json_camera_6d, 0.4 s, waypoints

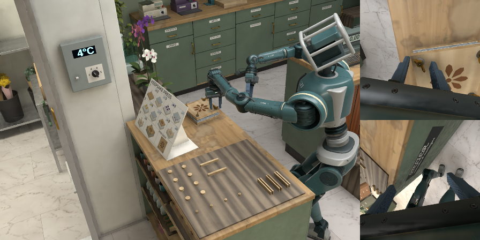R 410 -148 2152, -10 99 -1, 34 4 94, 110. L 210 -80 2139, 8 84 54, -99 14 -8, 43. Base. Camera 2034, -9 -84 -54
{"right": {"position": [0.410, -0.148, 2.152], "rotation": [-0.935, -0.091, 0.342, 0.339, 0.045, 0.940], "gripper": 0.110}, "left": {"position": [0.210, -0.080, 2.139], "rotation": [0.140, 0.528, -0.838, -0.987, 0.142, -0.076], "gripper": 0.043}, "base": [0.000, 0.000, 0.000]}

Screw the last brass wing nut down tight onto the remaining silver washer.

{"right": {"position": [0.410, -0.148, 2.152], "rotation": [-0.935, -0.091, 0.342, 0.339, 0.044, 0.940], "gripper": 0.110}, "left": {"position": [0.210, -0.080, 2.139], "rotation": [0.135, 0.528, -0.838, -0.988, 0.139, -0.072], "gripper": 0.000}, "base": [0.000, 0.000, 0.000]}
